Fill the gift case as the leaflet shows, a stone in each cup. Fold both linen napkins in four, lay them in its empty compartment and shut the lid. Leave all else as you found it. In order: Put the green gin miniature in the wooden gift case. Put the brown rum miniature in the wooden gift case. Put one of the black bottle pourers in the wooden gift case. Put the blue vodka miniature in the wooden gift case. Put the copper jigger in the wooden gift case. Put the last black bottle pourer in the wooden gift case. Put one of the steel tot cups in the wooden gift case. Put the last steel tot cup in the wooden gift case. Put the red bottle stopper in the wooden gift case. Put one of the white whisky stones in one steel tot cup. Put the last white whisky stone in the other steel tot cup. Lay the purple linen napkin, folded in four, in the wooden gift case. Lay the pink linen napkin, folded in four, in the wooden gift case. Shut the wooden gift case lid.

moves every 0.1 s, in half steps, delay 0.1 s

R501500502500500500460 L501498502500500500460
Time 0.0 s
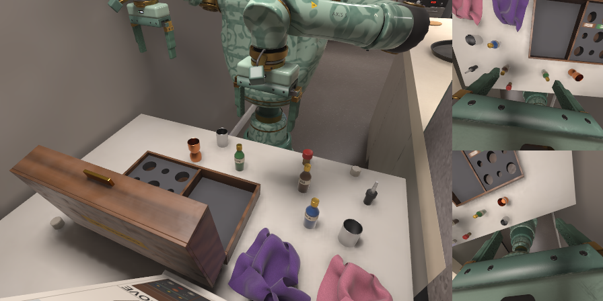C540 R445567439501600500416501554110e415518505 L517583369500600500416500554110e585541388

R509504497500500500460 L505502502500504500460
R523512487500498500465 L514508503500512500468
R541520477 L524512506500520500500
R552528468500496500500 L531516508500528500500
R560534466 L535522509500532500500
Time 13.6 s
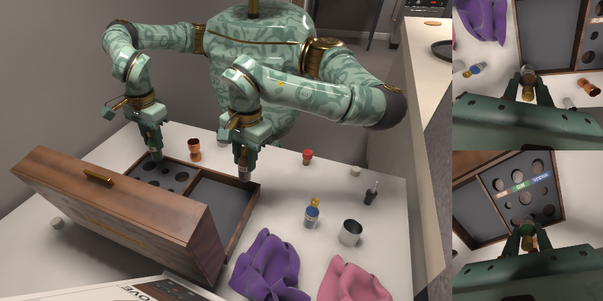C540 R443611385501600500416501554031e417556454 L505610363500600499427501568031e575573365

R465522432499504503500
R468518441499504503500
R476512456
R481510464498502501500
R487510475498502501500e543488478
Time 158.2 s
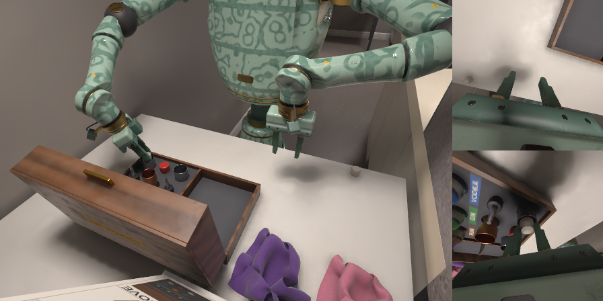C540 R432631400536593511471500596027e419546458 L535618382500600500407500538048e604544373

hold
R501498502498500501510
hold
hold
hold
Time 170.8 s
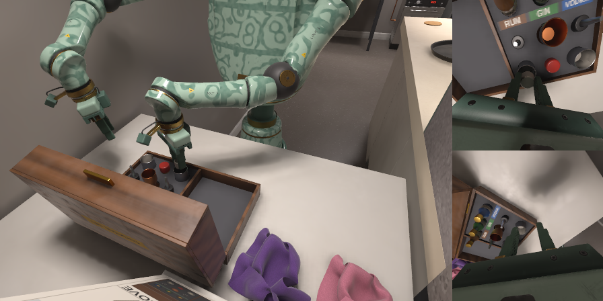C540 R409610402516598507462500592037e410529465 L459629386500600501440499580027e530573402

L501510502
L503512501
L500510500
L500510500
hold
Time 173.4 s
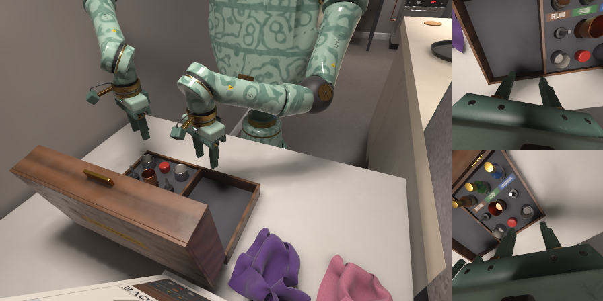C540 R432610401499600500432499573050e411524463 L482618377499600500432500573050e550580394

hold
hold
L500498500
hold
B501502505
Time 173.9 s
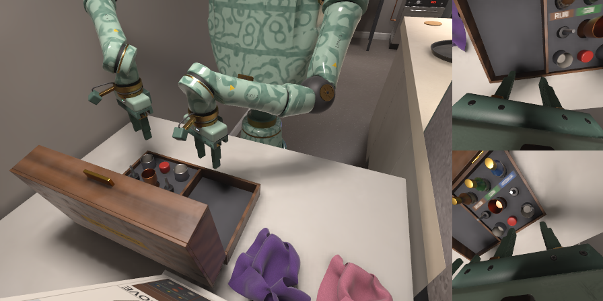C540 R433610401499600500431499573050e411524463 L482618376500600500431500573050e550580393

B503509519
B505517536
B507523550
B508527557
B508527555
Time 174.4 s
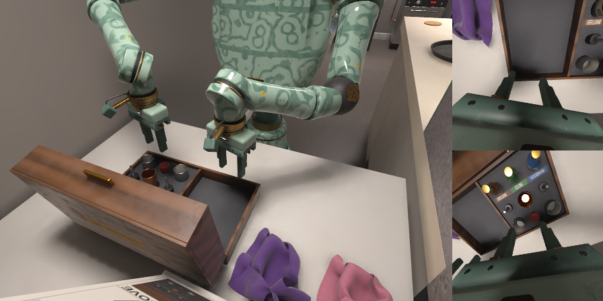C540 R449610383500600500423500564050e418524446 L502618365500600500423501564050e563580391

B507522547
B505515532
hold
hold
L496500499
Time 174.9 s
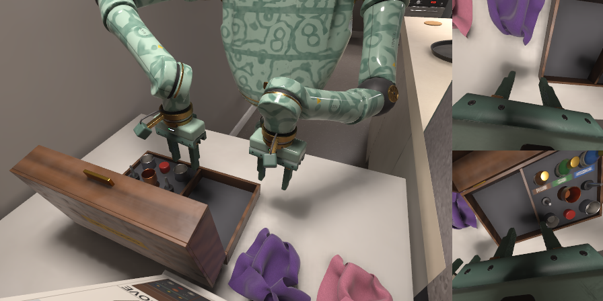C540 R468610368499600500416499554050e432524423 L522618356500600500416500554050e583580389

L494510470
L491522439
L486526426
L484524431
L491512458
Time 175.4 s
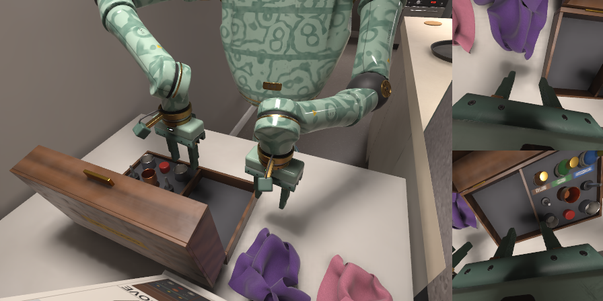C540 R467610368499600500416499554050e432524423 L519623343501600501416500554050e577576387

L499502485
hold
hold
L497526499498498501496
L495552498500496500500
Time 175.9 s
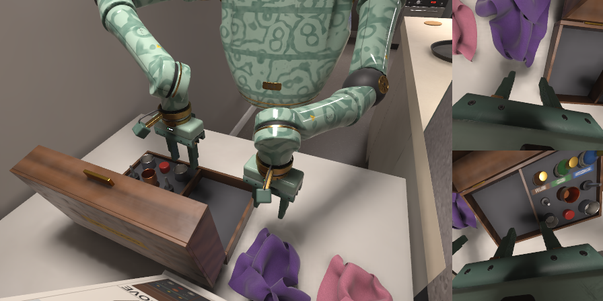C540 R467610368499600500416499554050e432524423 L518624340500600500416500554047e574572385

L495560498501496502500
L497560497
L497560499498498501500
L498556501
L500534500
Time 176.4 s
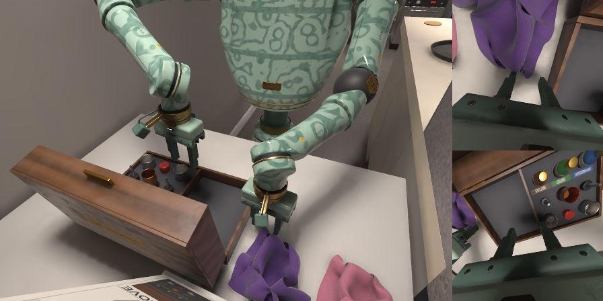C540 R467610368499600500416499554050e432524423 L517641339500600500414500551046e570573387

hold
hold
hold
L501500502
L501504502
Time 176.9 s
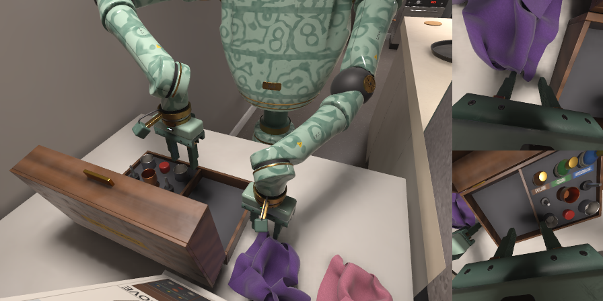C540 R467610368499600500416499554050e432524423 L517644339500600499414500551046e569573388

L500508500
L500510500
L500510500
L501508502
L501508502
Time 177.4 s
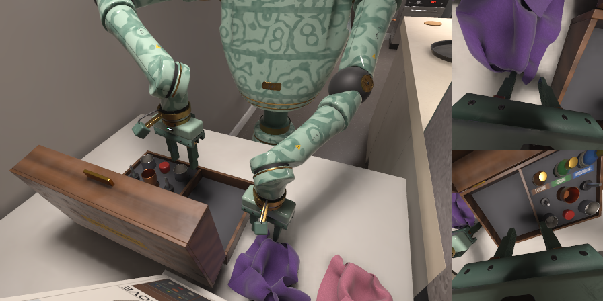C540 R467610368499600500416499554050e432524423 L517646339500600500414500551046e567572388

L500508500
L500506500
L501506502
L501508502
L501500502
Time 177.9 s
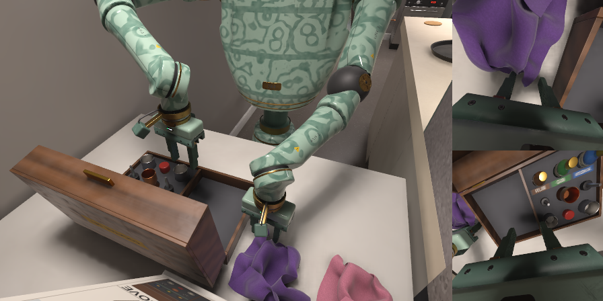C540 R467610368499600500416499554050e432524423 L517648339500600499414500552046e566572388

hold
hold
hold
hold
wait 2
L503500501502500499492
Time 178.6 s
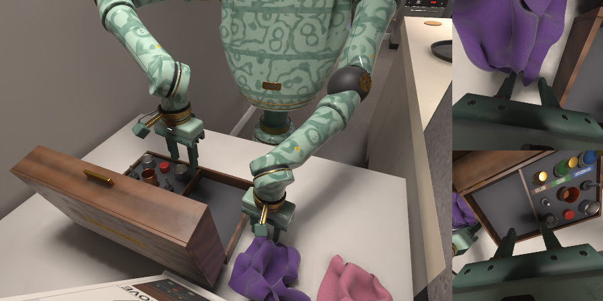C540 R467610368499600500416499554050e432524423 L517648339500600499414500552046e567572388

hold
L500500500501498502497
hold
L501500502500500500500
hold
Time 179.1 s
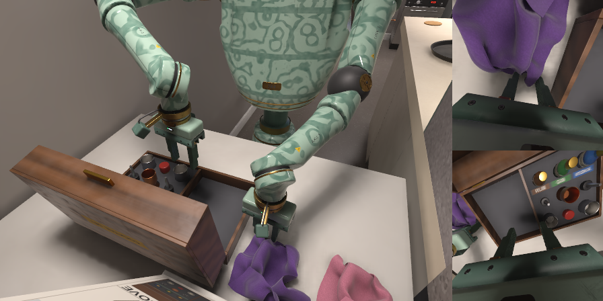C540 R467610368499600500416499554050e432524423 L518648339500600500414500551035e567572388

L499500503500500500492
hold
L500500500500500500496
hold
hold
